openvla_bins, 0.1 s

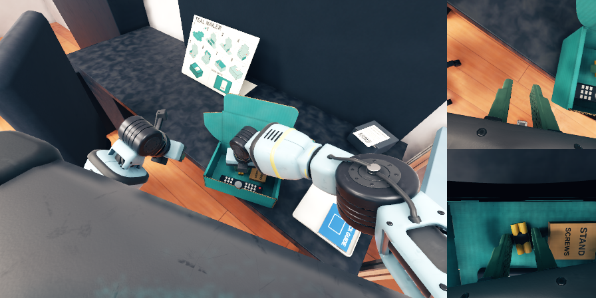R 69 75 727, 3 45 89, 99 9 -8, 30. L -153 19 628, 15 23 96, 94 25 -21, 26. Base. Head 21 53. Camera 1385, 0 -60 -80

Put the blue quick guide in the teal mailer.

128 122 120 128 128 128 81 128 128 128 128 128 128 60 128 128 128 128 128
